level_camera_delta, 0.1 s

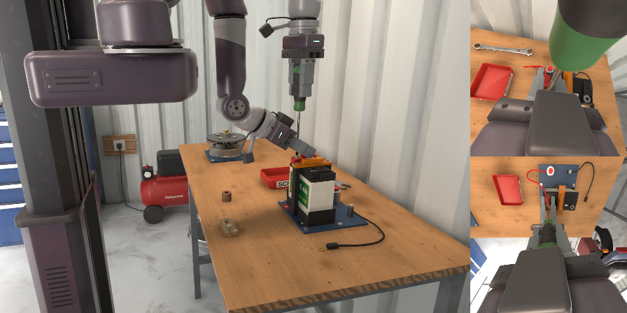R 151 93 778, 0 100 -1, 42 -1 -91, 30. L 175 240 784, 82 54 21, 25 1 -97, 21. Base. Camera 395, 0 31 95, 100 1 0

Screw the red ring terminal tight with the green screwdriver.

R499500500500438500470 L500500500500500500499 B500500500
